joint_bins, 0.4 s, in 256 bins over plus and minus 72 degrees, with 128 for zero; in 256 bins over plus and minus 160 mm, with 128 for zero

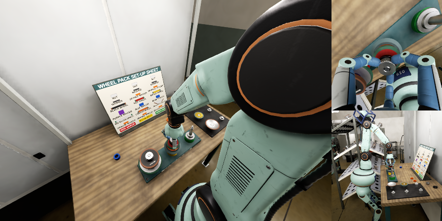R joints 13 -3 139 3 36 143, 276 -63 993, 1 0 -100, -93 -37 -1, 33, tips 0 -24 132, 24 5 132, -16 19 131. Torso joints 281. Base. Head -36 44. Camera 38 162 1536, 58 -43 -69, -59 -80 0

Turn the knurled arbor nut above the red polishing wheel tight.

129 128 128 129 128 134 32 128 128 128 126 130 127 126 124 127 128 128 128 128 128 128
